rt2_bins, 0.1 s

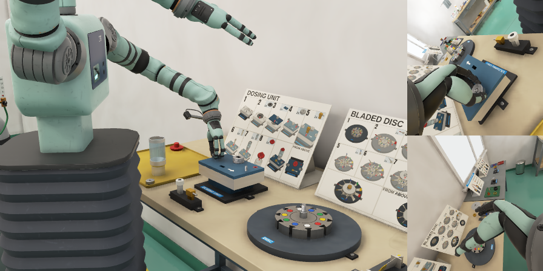R 404 -146 546, 61 66 -43, 57 -75 -33, 81, tips 13 -10 103, 18 89 104, 3 90 105. L 370 334 103, 0 -1 -100, -39 92 -1, 19, tips 16 -24 104, 20 -55 105, 3 -56 105. Base. Camera 324 -1212 610, 0 96 -27, 100 -1 -2

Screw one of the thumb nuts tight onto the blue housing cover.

0 128 128 128 128 128 128 0 128 128 128 128 128 128 128 128 128 128 128 128 128 127 127 239 128 128 128 128 128 128 128 128 128 128 128 128
